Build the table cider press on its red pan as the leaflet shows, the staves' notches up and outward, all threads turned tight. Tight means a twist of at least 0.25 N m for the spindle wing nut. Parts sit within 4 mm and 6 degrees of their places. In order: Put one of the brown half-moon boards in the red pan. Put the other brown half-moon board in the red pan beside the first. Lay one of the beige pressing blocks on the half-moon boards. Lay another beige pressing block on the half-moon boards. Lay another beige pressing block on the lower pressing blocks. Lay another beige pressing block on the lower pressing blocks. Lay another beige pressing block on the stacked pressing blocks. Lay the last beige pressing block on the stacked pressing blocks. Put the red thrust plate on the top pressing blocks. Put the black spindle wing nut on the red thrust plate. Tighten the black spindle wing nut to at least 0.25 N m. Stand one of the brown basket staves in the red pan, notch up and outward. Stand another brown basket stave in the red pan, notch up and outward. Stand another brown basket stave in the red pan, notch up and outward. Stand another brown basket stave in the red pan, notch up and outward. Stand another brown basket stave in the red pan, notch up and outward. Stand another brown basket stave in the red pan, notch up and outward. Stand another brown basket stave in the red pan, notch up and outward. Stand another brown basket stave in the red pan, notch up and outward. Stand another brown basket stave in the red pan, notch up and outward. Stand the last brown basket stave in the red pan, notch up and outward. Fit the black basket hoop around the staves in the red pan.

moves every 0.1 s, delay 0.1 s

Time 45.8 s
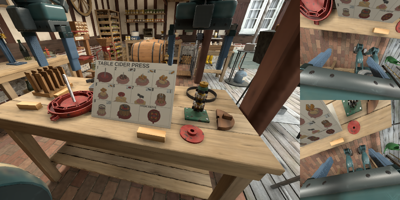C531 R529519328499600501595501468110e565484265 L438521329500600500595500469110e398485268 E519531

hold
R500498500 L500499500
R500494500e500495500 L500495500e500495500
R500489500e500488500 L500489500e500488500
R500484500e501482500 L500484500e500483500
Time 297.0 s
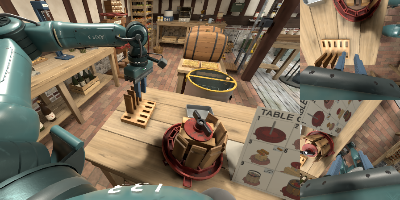C540 R587541259500600500556500417052e626511199 L486572351500600499449500414026e415518325 E529540

L465512539501491500500e484509493
L467516536501490500500
L471520532501490500500
L481522522500492500500
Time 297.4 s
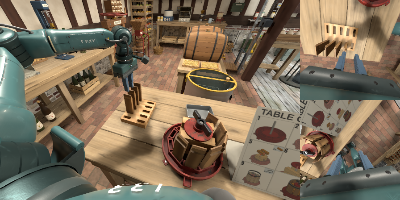C540 R587541259500600500556500417052e626511199 L472579366500600500462500407026e410522323 E529540

L491519512500494500500
L497511504
hold
L500500500
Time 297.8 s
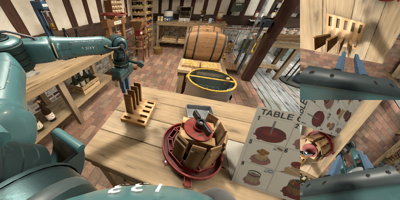C540 R587541259500600500556500417052e626511199 L469584369500600500467500406026e410524324 E529540

hold
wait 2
L501512500500500501500
L502523500501500502500
L502525500
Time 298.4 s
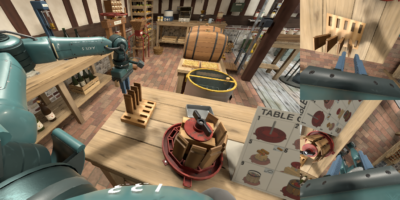C540 R587541259500600500556500417052e626511200 L469588370499600500467500406026e411525325 E529540

L501520500
L500511500
L500504500
hold
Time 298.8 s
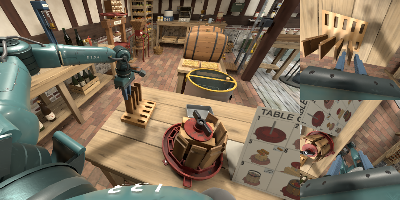C540 R587541259500600500556500417052e626511199 L470595369499600501467500406026e411527325 E529540

L500500500500500500474
hold
hold
hold
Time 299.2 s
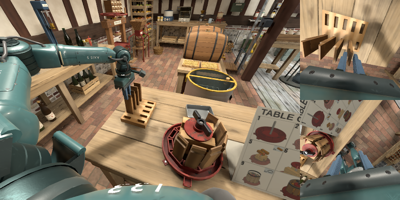C540 R587541259500600500556500417052e626511199 L470595369499600501467500406010e411527325 E529540

hold
hold
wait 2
L500490500
L500480500
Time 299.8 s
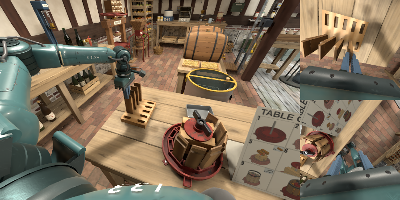C540 R587541259500600500556500417052e626511199 L470595369499600500467500406007e411527325 E529540

L503471499e501488498
L508468497
L521468493
L534471489
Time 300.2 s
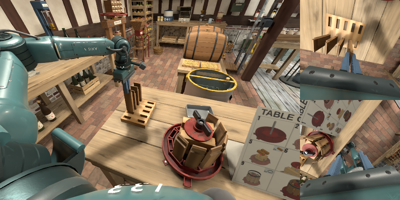C540 R587541259500600500556500417052e626511199 L472582369499600501467500405007e413521325 E529540

L542477486
L546483485499500499500
L548488484
L549491484e537486509
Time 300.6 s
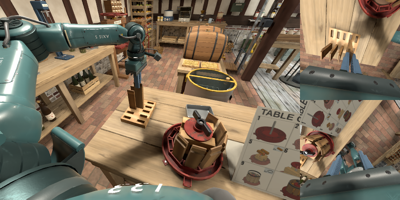C540 R587541259500600500556500417052e626511200 L491573363499600500467500405007e426516330 E529540

L549493484
L549495484500499499500
L549498484
L549499484
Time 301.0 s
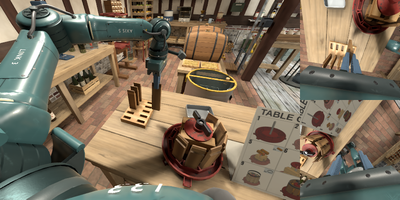C540 R587541259500600500556500417052e626511199 L512571356499600500468500405007e443512333 E529540

L550500483
L550503483
L549506484
L548509484
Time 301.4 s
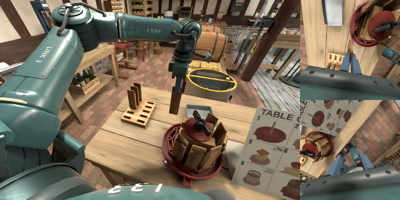C540 R587541259500600500556500417052e626511199 L533571349500600500468500405007e463512333 E529540

L545513485
L539517487
L526518492500499499500
L514516496
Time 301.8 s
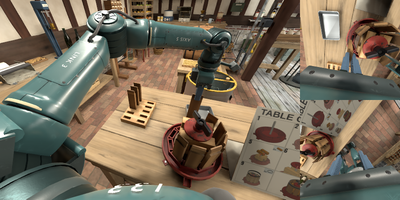C540 R587541259500600500556500417052e625511199 L551577343500600500468500405007e479516330 E529540

L505510499
hold
hold
hold
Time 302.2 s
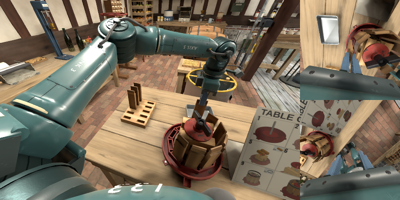C540 R587541259500600500556500417052e626511199 L554581343500600500469500405007e480518330 E529540

hold
L498503493500500501500
L496506488501501502500
L496509490
L498510496
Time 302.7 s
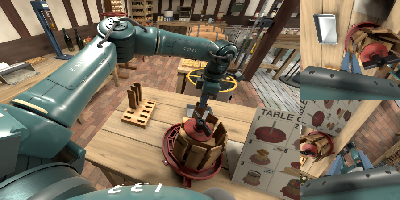C540 R587541259500600500556500417052e626511200 L553583339499600501468501405007e479517330 E529540

L500510499
L500508500
L500505500
hold
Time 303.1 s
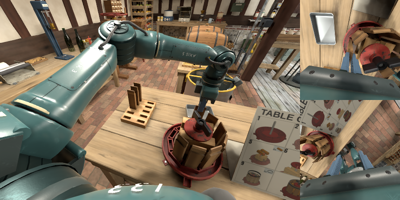C540 R587541259500600500556500417052e626511199 L553587339499600501468501405007e479519330 E529540

hold
hold
L500506500e501499499
L500512500
L500513500
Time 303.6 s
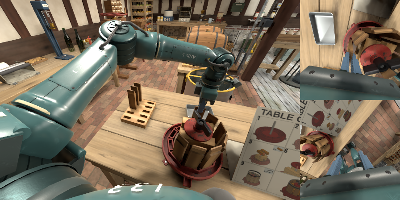C540 R587541259500600500556500417052e626511199 L553589339499600501468500405007e480519330 E529540

L500510500500500500511
L500506500
hold
hold
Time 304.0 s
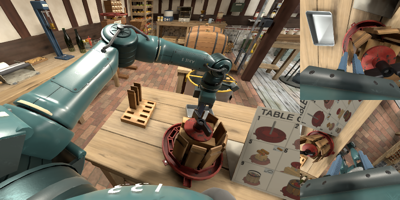C540 R587541259500600500556500417052e626511199 L553592339499600501468501405018e480521331 E529540

hold
hold
L500488500
L499476500500502500500
L496470502500512500500
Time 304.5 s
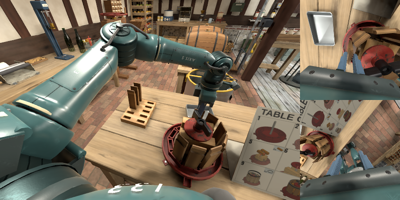C540 R587541259500600500556500417052e625511199 L552587339499600501467501406018e480518330 E529540

L491473504500524500508
L484478508500531500500
L478482512500534499500
L473486515500535499500
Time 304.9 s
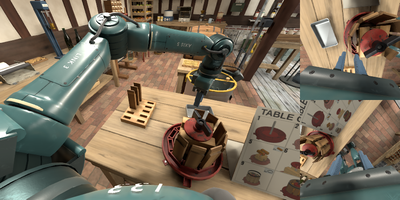C540 R587541259500600500556500417052e625511199 L546577342500600501432500427026e472515332 E529540

L470488516500535500500
L468491516500534500500
L466492517501535500500
L464494519501535500500
